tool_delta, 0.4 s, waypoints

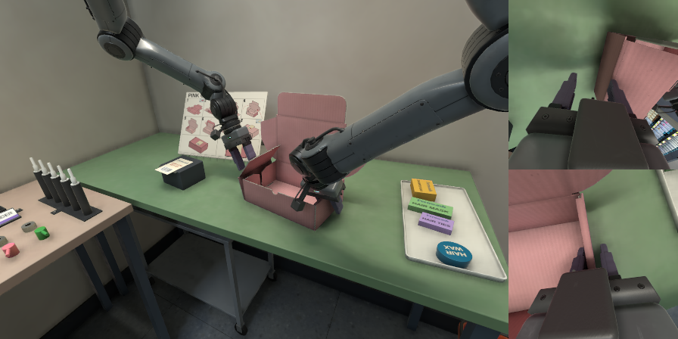R 188 418 588, 40 87 29, 74 -12 -66, 28. L -51 365 785, 32 90 -28, 67 -43 -60, 60. Base. Camera 445, -3 44 90, 100 7 0

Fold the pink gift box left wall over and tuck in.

R497500508499503500500 L500539501500500500501
